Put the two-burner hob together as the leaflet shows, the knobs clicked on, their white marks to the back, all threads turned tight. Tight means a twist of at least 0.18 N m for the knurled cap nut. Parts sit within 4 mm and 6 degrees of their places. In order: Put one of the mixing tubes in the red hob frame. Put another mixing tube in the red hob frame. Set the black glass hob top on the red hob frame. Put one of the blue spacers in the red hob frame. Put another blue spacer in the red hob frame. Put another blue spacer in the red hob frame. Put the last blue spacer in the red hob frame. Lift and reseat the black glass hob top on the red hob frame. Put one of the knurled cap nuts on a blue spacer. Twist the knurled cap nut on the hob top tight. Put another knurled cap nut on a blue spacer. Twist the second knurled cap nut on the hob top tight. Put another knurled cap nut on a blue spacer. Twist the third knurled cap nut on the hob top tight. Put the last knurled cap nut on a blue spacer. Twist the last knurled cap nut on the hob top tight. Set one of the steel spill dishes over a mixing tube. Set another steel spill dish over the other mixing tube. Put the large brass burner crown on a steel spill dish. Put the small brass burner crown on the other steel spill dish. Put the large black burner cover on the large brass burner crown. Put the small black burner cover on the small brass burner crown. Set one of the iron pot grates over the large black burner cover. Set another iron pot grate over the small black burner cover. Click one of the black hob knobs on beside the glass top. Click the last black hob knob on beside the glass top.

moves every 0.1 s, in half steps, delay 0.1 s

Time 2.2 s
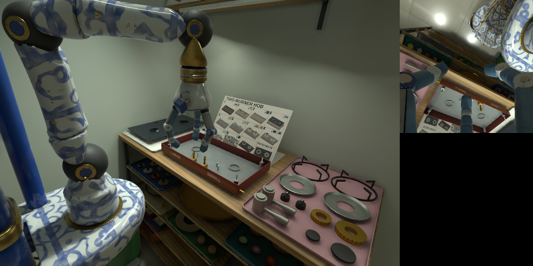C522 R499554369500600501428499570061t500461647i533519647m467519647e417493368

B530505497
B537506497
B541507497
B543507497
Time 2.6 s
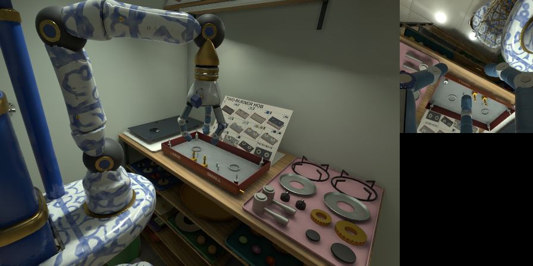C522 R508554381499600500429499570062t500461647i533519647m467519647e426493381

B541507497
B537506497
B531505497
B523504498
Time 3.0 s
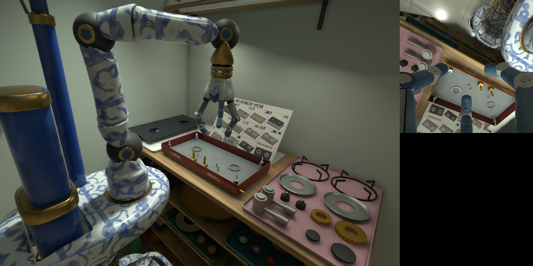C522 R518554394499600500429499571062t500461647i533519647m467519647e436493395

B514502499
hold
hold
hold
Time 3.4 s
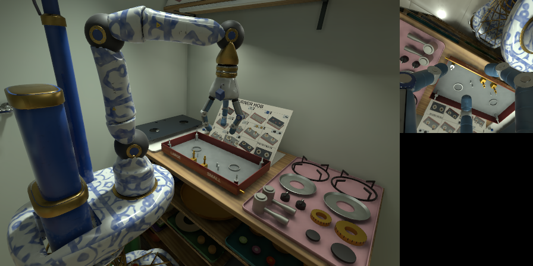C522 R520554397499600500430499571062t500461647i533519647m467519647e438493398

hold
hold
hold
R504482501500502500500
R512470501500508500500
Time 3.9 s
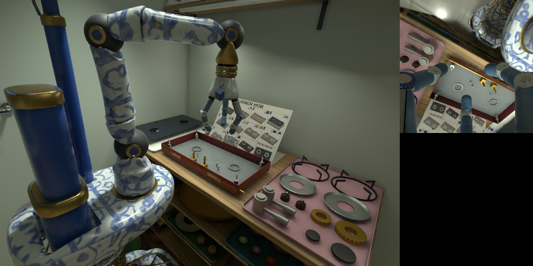C522 R520553397499600500430499571062t500461647i533519647m467519647e439493398

R522492501500530500500
R532520504500552500500
R539536504500562500500
R544544505500566500500
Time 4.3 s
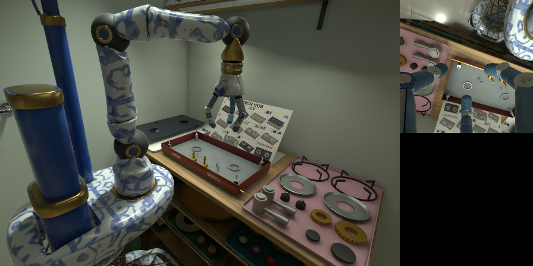C522 R527555397499600501458499591062t500461647i533520647m467520647e445493401

R544544505498566499500
R544544505498566499500
R544546505501566498500
R545546503500566497500
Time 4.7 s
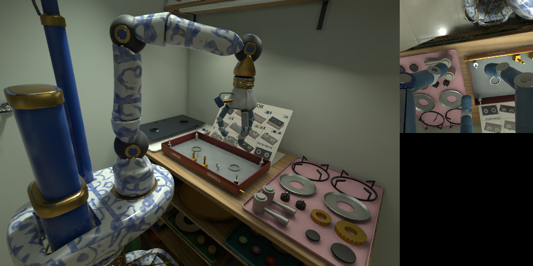C522 R535564398499600500502500600062t500461647i533520647m467520647e456493405

R545544503500566497500
R544544505500564497500
R544546505501564498500
R544544505501564498500
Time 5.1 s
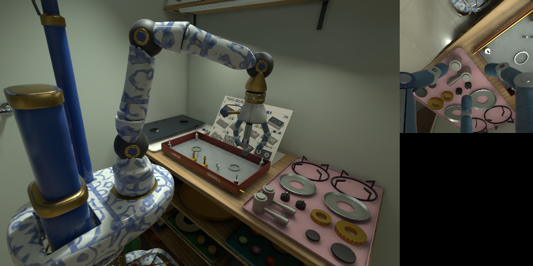C522 R545575399499600500551500586062t500461647i533520647m467520647e468495409

R545544503500566497500
R545546503500566497500
R544546505501564498500
R544544505501564498500
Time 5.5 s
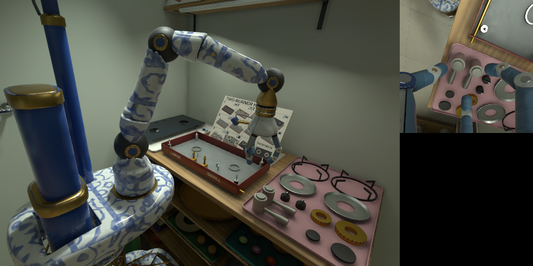C522 R557586400499600500589501545062t500461647i533520647m467520647e480500413

R542542503500566497500
R539540504500566497500
R534538505500558497500
R529536504501548498500
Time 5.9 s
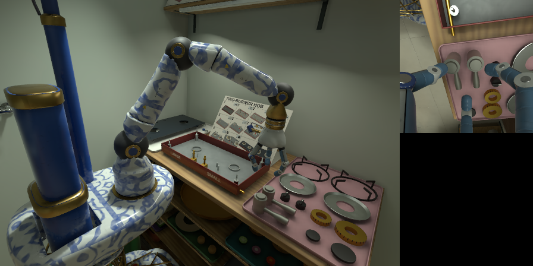C522 R564595401500600500600500502062t500461647i533520647m467520647e490506418

R520534502500528500500
R513534499
R506520499
R502506501501500498500
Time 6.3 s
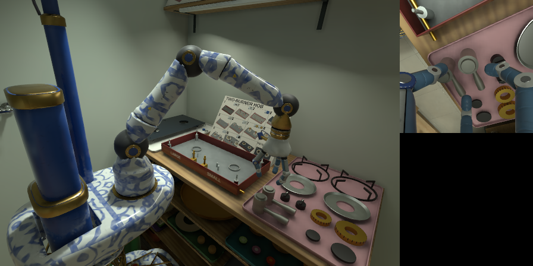C522 R569602401499600500599501485062t500461647i533520647m467520647e495509419

hold
hold
R501520498
R503540500498500499500
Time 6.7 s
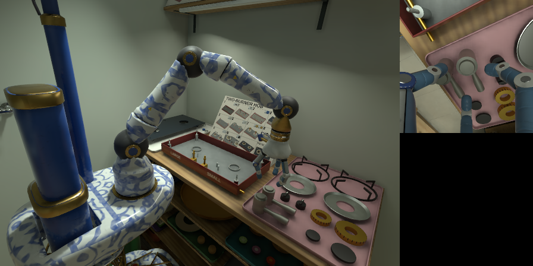C522 R569603401500600500599500485062t500461647i533520647m467520647e495510419

R503546500
R502544501
R501544498
R500540500
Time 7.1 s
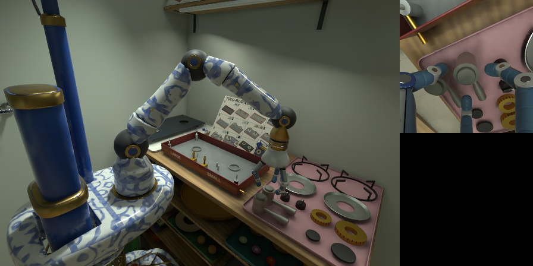C522 R569613401500600500599500484062t500461647i533520647m467520647e499513420

R500532500
R500522500
R500512500
hold
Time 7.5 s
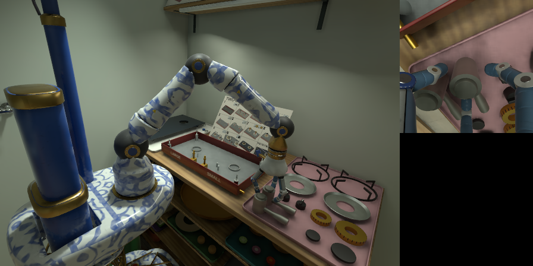C522 R569620401500600500599500484062t500461647i533520647m467520647e501515420

hold
Rt500503500i498498500m502498500
Rt500508500i493496500m507496500
Rt500512500i490494500m510494500
Rt500512500i489494500m511494500
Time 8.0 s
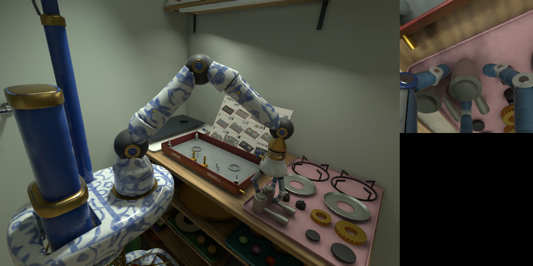C522 R569620401500600500599500484049t500468647i528516647m472516647e501515420

Rt500506500i495497500m505497500
Rt500502498i496498498m504498498
Rt500508496i489493494m511494494
Rt500514494i482489491m518490491
Ri483490492m517490492
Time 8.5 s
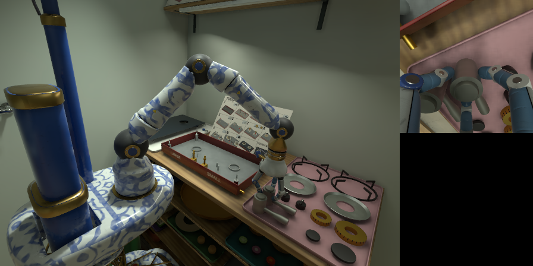C522 R569620401500600500599500484039t500472646i524513646m477513646e501515420

hold
Rm516491493
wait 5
R500496500
hold
hold
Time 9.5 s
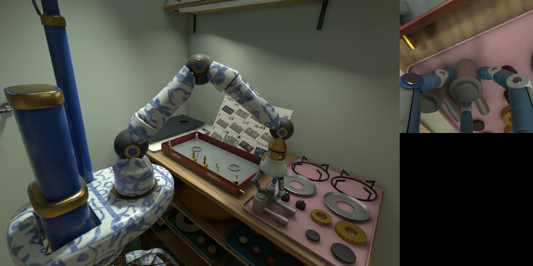C522 R569620401500600500599500484038t500473646i524513646m477513646e501515420

hold
R500474500
R499448502
R494422505e469476505
R488410513
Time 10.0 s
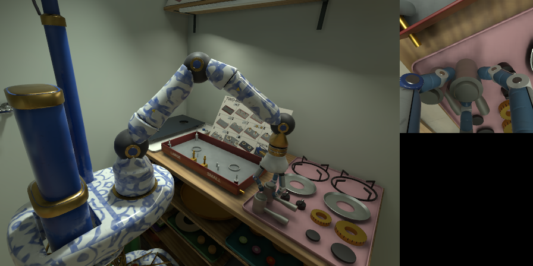C522 R569612401500600500599500484038t500473646i524513646m477513646e497511421

R469424536500510500500
R452446559500520500500
R440470575502524501500
R434488581502524501500
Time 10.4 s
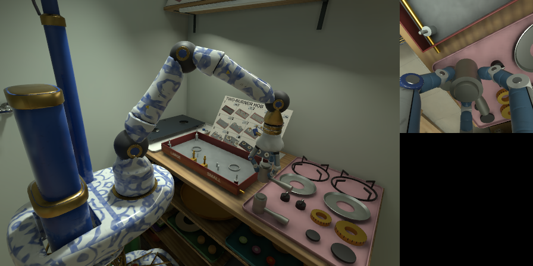C522 R561597411501600500597499475038t500473646i524514646m477513646e483503423

R433496582502524501500
R436498582500524503500
R436498582500522503500
R434498583502522501500
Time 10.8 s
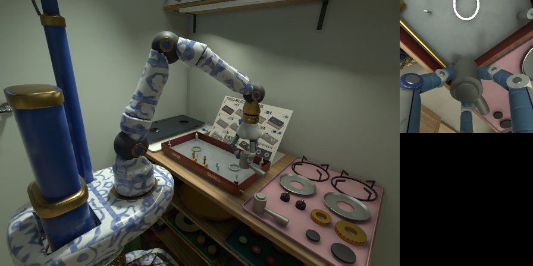C522 R547597429500600500590500457038t500473646i524514646m477513646e471498424

R434496581502524501500
R434496581502524501500
R434498581502524501500
R436498582502524501500
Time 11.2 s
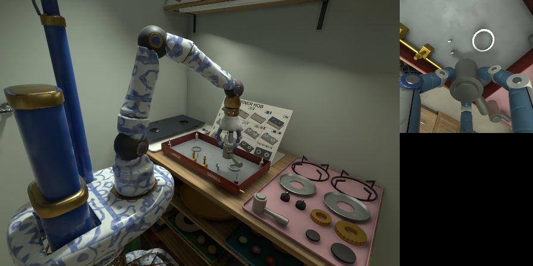C522 R530596450501600500580499440038t500473646i524514646m477513646e462496423

R436496582502524501500
R434496581502524501500
R434496581502524501500
R436496582502524501500
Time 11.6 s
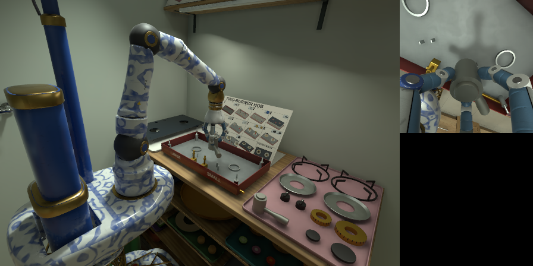C522 R517596466501600500569499428038t500473646i524514646m477513646e457495424

R436498582502524501500
R437502580502524501500
R446520567502520501500
R460540552502514501500e489514546
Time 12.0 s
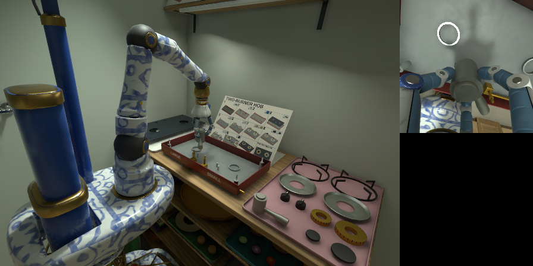C522 R501598485500600500553500415038t500473646i524514646m477513646e454497430

R477546528e494514542
R493540507500502500500e501508526
R502522497e505504511
R501506498
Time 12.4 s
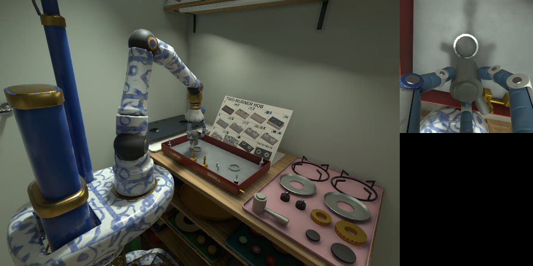C522 R498606489500600499550499414038t500473646i524514646m477513646e454499437

hold
R500498500i484489492m515490493
R503500502
R508506516
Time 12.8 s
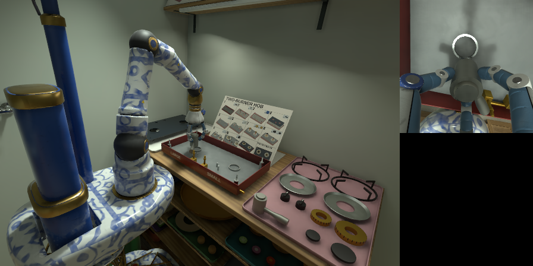C522 R498607489500600500550500414038t500472646i523513646m477513646e454499437

R515512531497498500500
R515516533
R513518527497498500500
R507516515
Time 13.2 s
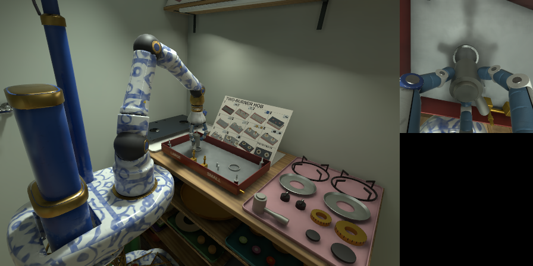C522 R501610495499600498551499414038t500472646i523513646m477513646e456503445

R503516507
R500514500
R501510498
R501510498
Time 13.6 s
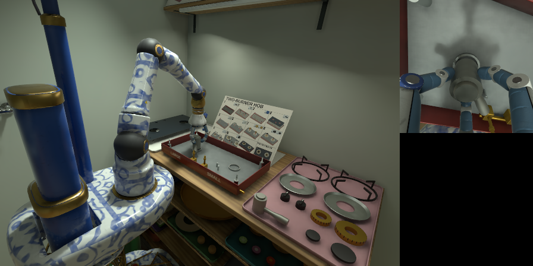C522 R502614496499600497552498414038t500472646i523513646m477513646e457505448

R500510500
R500510500
R500510500
hold
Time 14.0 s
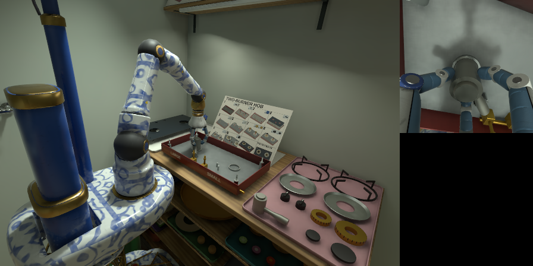C522 R502617496499600497552498414038t500472646i523513646m477513646e457505449

hold
R500500500t500510496i488492495m512493495
Rt500503499i496497499m504498499
Rt500499500i501500500m499500500
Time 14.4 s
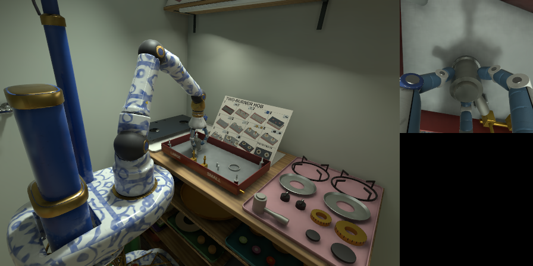C522 R502617496499600498552498414038t500472646i524513646m477513646e457505449

Rt500499500i501501500m499500500
Rt500498500i501501500m498501500
Rt500498500i502501500m498501500
Rt500494500i505503500m495503500
Rt500494500i506504500m494504500
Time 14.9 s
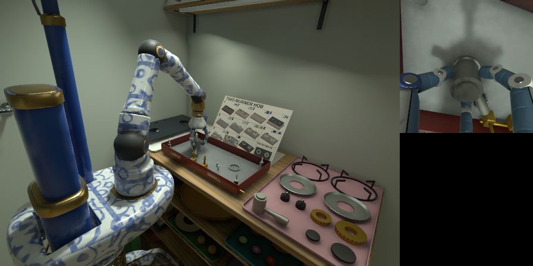C522 R502617496499600498552498414049t500467646i528516646m472516646e457505449

Rt500495500i505503500
Rm497502500
Rt500498500
Rm499501500
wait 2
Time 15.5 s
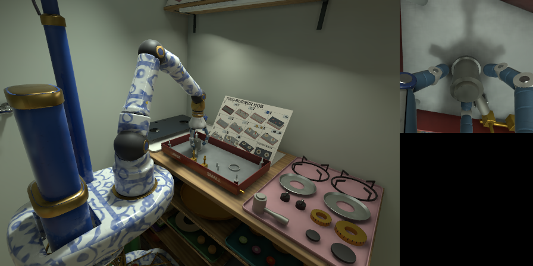C522 R502617496499600498552498414058t500462646i532518646m468519646e457505449

R498476499i501500500
R501450496t500499500i502501500m498501500
R510442480500494500500
R520446462500486500500
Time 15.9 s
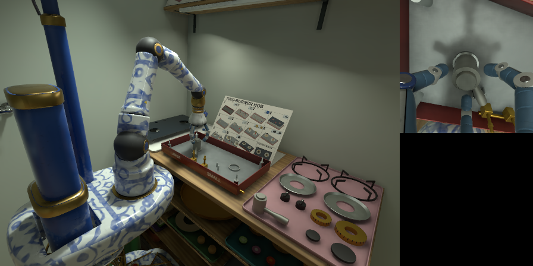C522 R503608495500600498553498415061t500462646i533519646m467519646e456502444

R526464447500476500500
R531482436499468502500
R537494428499464502500
R540496425499464502500
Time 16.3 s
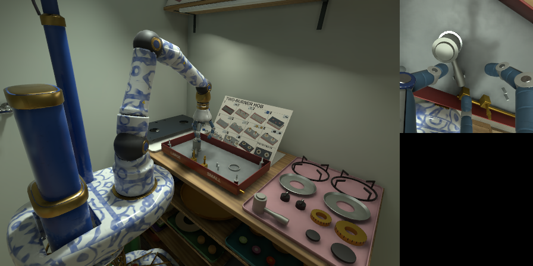C522 R510603481499600499571499430062t500461646i534519646m466520646e458498434

R539496422500464500500
R539498422500464500500
R539498422497464500500
R539498422497464500500
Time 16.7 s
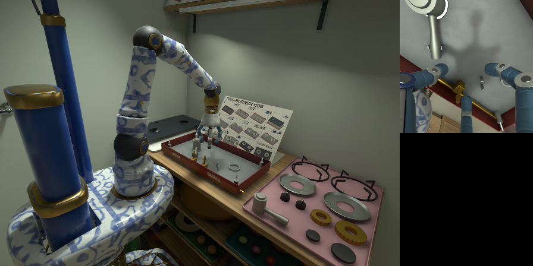C522 R519602463499600499588500453062t500461646i534519646m466520646e460496426

R539498422500464500500
R539498422500464500500
R539498422498464499500
R539498422498462499500
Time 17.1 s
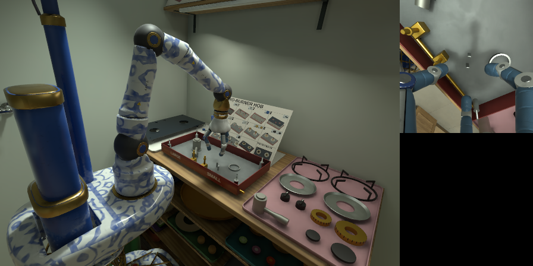C522 R529602444500600500598500482062t500461646i534519646m466520646e463496421

R539496422499462502500
R541496423499464502500
R541498423498464499500
R539498422498464499500
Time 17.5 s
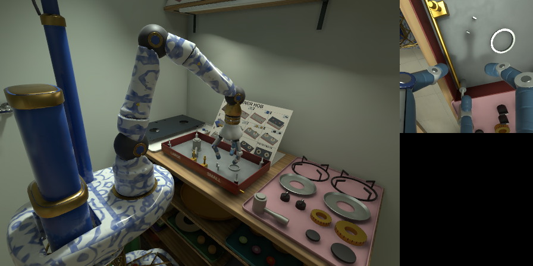C522 R538601427500600500599500511062t500461646i534519646m466520646e467496419

R539498422498464499500
R539496422498464499500
R539498422500464500500
R541498423500464500500
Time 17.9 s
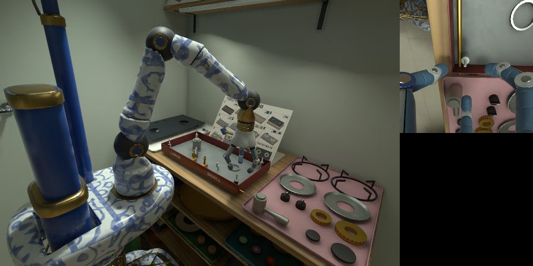C522 R546600411500600500594500535062t500461646i534519646m466520646e474498417

R539498422498462499500
R537496425498462499500
R531498436498466499500
R526504447498470499500
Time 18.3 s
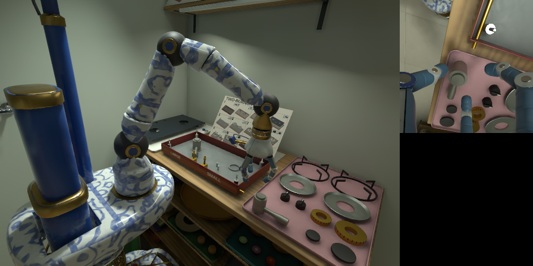C522 R554600395500600501580500560062t500461646i534519646m466520646e483501413

R519514464498482499500
R514520478
R505516489
hold
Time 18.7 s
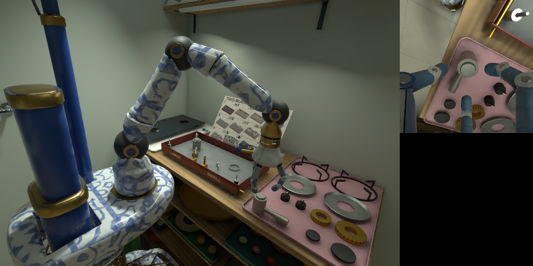C522 R557604389500600500575500566062t500461646i534519646m466520646e487504412

hold
hold
R506518502
R511536505
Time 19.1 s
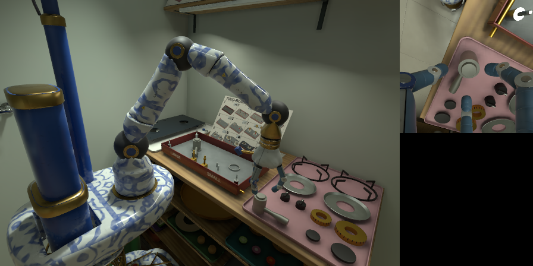C522 R557605389500600500575500566062t500461646i534519646m466520646e488504412

R508542506
R503542502
R500540500
R500540500
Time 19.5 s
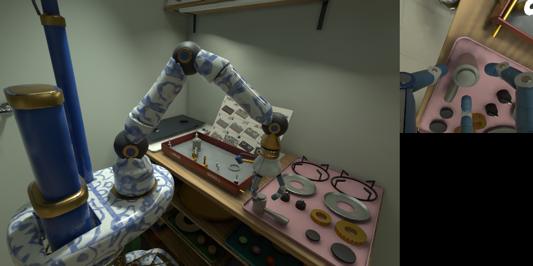C522 R558615390500600500575500566062t500461646i534519646m466520646e493507413

R500530500
R500522500
R500510500
hold
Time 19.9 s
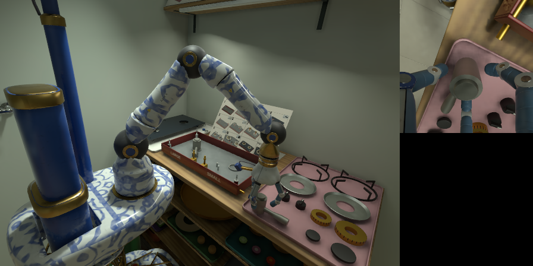C522 R558620390500600500575500566062t500461646i534519646m466520646e496509413

hold
Rt500505500i495498500m504497500
Rt500510500i491495500m509495500
Rt500511500i490494500m510494500
Rt500511500i490494500m510494500
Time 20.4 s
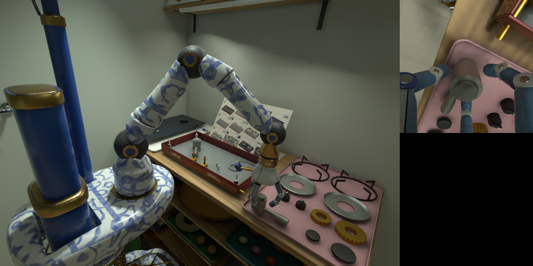C522 R558620390500600500575500566046t500470646i527516646m473516646e496509413

Rt500504500i497498500m504498500
Rt500504498i494496497m505497498
Rt500509495i487492493m511494494
Rt500509496i488492494m510494495
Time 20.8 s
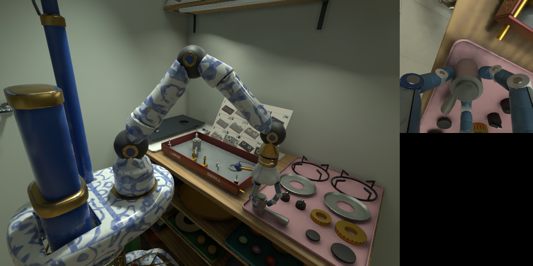C522 R558620390500600500575500566039t500472646i524514646m477513646e496509413

Rt500510496i487492494m511494495
Rt500511496i486491494m513493495
Rt500513495i484490492m515492493
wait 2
R500476500
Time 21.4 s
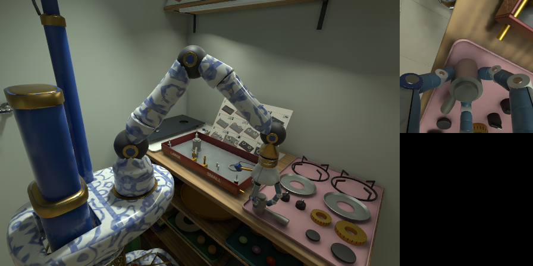C522 R558620390500600500575500566038t500472646i523514645m477513645e496509413

R499450502
R496424502
R496410505500502500500
R494416518500512500500
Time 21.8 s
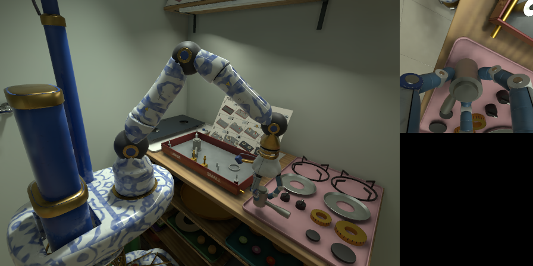C522 R558608390501600500576500566038t500472646i523514645m477513645e488504412

R490434535502524501500i485489493
R487458542502542501500
R485478544500558500500e478492526
R485490548500566500500e482496529
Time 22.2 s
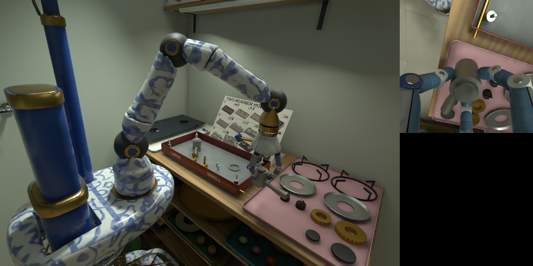C522 R556595398501600500589499545038t500472646i524514645m477513645e481501416

R486494554502566501500
R482498556502566501500
R480500558500566500500
R481500560500566500500
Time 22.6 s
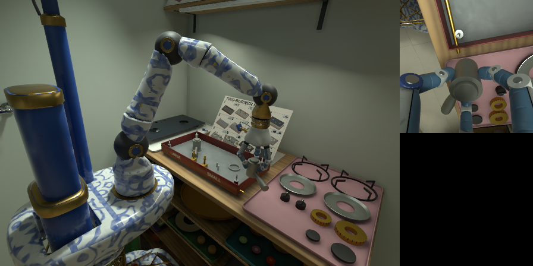C522 R552594410500600500600500495038t500472646i524513645m477513645e476500421

R481500560503566500500
R482500559503568500500
R480500558500566500500
R480500558500566500500
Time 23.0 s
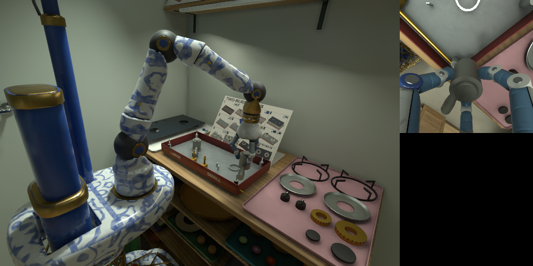C522 R548595423500600500584500446038t500472646i524513645m477513645e472499425

R482500559502566501500
R483500557502566501500
R482502556501566498500
R482504551501566498500
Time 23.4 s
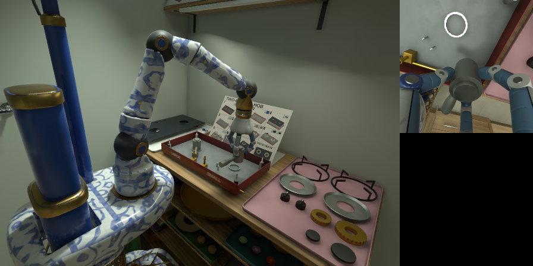C522 R544595436500600500547500412038t500472646i524513645m477513645e468499429

R484508545502564501500
R488526541502546501500
R490542535500528500500
R493544520500514500500
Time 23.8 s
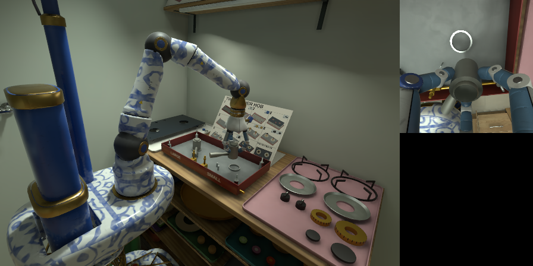C522 R540600446500600500508500400038t500472646i524513645m477513645e468501436

R498538506e508512523
R498522499
hold
Rm513491494
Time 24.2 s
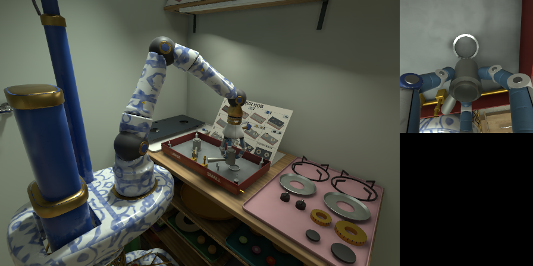C522 R540607448500600500504500400038t500472646i524513645m477513645e469503439

hold
R503500502
R515504511502500501500
R529510518500500503500
